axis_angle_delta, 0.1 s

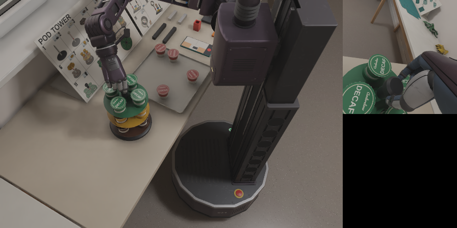R 417 88 225, -1 -1 -100, -39 92 0, 17, tips 13 18 105, 13 58 105, 6 38 59, -8 35 52, -18 34 47. Base. Camera 261 708 999, 0 -55 -83, -100 0 0

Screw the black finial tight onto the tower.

position: -0.1 0.0 0.1; rotation: -0.83 -0.23 -0.50 0.1; gripper: 2.3; thumb: 0.1 -0.4 0.0; index: -0.2 0.5 0.0; middle: 0.0 0.0 0.0; ring: 0.0 0.0 -0.1; little: 0.0 0.0 0.0
base: 0.0 0.0 0.0
